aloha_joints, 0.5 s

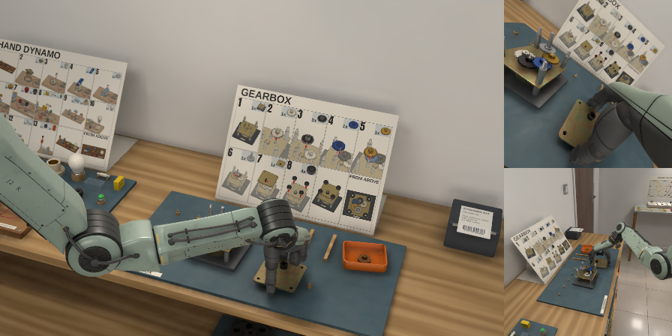R joints 63 29 69 31 -77 -57, 467 -504 891, 0 0 -100, 99 -13 0, 93, tips 20 2 149, 30 115 152, 8 112 150, -13 49 77. Torso joints 735. Camera -777 -712 1944, 83 19 -53, 25 -97 4
[1.093, 0.499, 1.209, 0.535, -1.338, -0.991, 0.80, 0.020, 0.002, 0.149, 0.030, 0.115, 0.152, 0.008, 0.112, 0.150, -0.013, 0.049, 0.077, 0.735]

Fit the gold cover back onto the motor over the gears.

[1.092, 0.500, 1.253, 0.530, -1.375, -0.967, 0.66, 0.020, 0.018, 0.150, 0.030, 0.113, 0.152, 0.008, 0.102, 0.149, -0.013, 0.050, 0.071, 0.735]
